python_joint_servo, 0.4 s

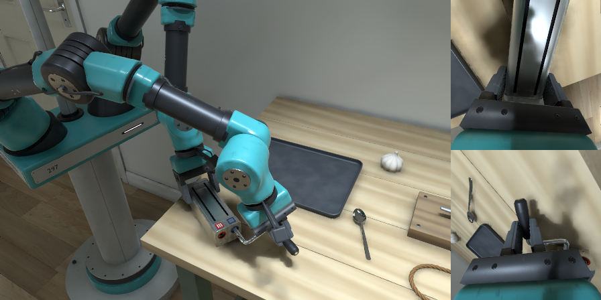R joints -19 71 52 -17 43 47, 854 27 863, 30 22 -93, -30 -90 -31, 17. L joints -15 47 121 -102 18 93, 616 22 839, 33 -11 -94, -31 -95 0, 65. Camera 1165 -392 1455, -59 55 -59, 71 70 -7
right.servo_j([-0.327, 1.241, 0.912, -0.291, 0.755, 0.814])
right.gripper.move(0.017)
left.servo_j([-0.264, 0.824, 2.105, -1.776, 0.311, 1.632])
left.gripper.move(0.065)

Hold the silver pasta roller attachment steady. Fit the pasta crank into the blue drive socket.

right.servo_j([-0.330, 1.226, 0.952, -0.301, 0.741, 0.849])
right.gripper.move(0.000)
left.servo_j([-0.265, 0.824, 2.104, -1.768, 0.311, 1.625])
left.gripper.move(0.055)
